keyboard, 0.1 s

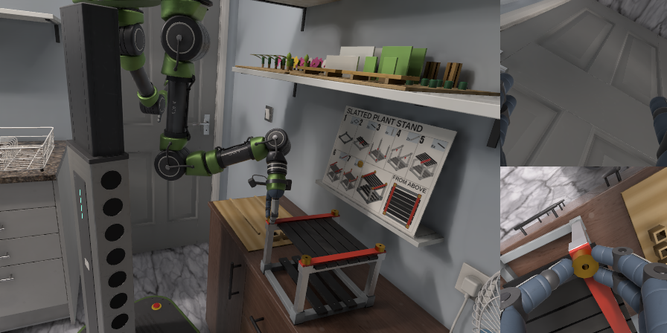R 107 462 895, 0 100 9, -1 -9 100, 16, tips 0 -17 144, 12 16 146, -12 16 146. L -469 360 1947, 1 88 48, -74 33 -59, 126, tips 0 75 145, 12 -74 147, -12 -74 147. Base. Camera 1471, 3 32 95, 100 -8 0

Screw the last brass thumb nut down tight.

R> i1 x2 thumb 0 -5 1 index 0 4 1 middle 0 4 1
